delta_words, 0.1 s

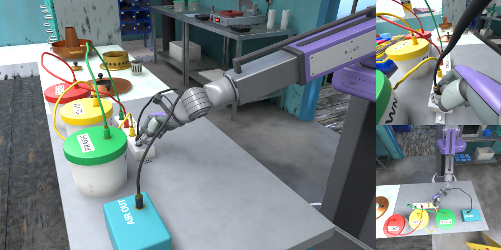R -143 470 779, -62 74 -25, -27 10 96, 0, tips 19 39 121, 17 69 123, 7 32 70, -8 29 64, -18 31 56. Base. Camera 521, 0 47 88, 100 0 0

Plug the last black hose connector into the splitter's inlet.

R right 3 up 1 away 1 tipaway 2 ccw 2 tipright 1 open 8t499489500i498506500m500501507r500500503l500500505 B500500500
